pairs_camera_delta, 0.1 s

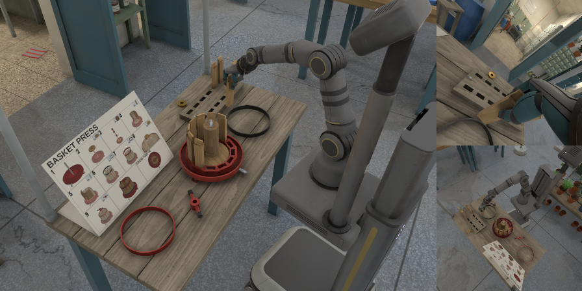R 49 -238 1566, -2 68 74, -72 -52 46, 9, tips 13 28 105, 18 50 106, 3 49 106. Base. Camera 1108, 0 -71 -70

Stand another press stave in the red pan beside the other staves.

position x=+17 y=+49 z=-54 rotation rx=+1.3 ry=+4.8 rz=+5.4 grip=-9 thumb thumb_x=+0 thumb_y=+6 thumb_z=-2 index index_x=+0 index_y=-3 index_z=-1 middle middle_x=+0 middle_y=-2 middle_z=-1 | base forward=+0 left=+0 turn_left=+0.0
